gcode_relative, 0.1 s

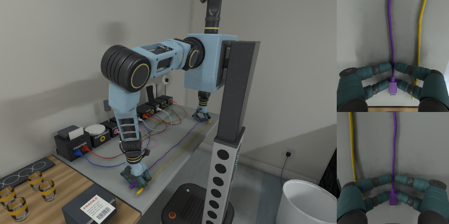R 154 -290 -9, 0 6 -100, 100 -1 0, 5, tips 19 -10 109, 19 11 109, -19 15 107, -19 -14 107. L 158 413 -8, 0 -6 -100, -100 1 0, 5, tips 19 10 109, 19 -11 109, -19 -15 107, -19 15 107. Base. Camera -232 823 566, 47 -79 -40, -85 -52 2

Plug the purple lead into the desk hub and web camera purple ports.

T1 G91 G1 X0.0 Y0.0 Z0.0 A0.0 B0.0 C0.0 S0.0
T1 M100 (thumb) 0.0 1.7 -0.1
T1 M100 (index) 0.0 -1.5 -0.1
T2 G91 G1 X0.0 Y0.0 Z0.0 A0.0 B0.0 C0.0 S0.0
T2 M100 (thumb) 0.0 -1.7 -0.1
T2 M100 (index) 0.0 1.5 -0.1
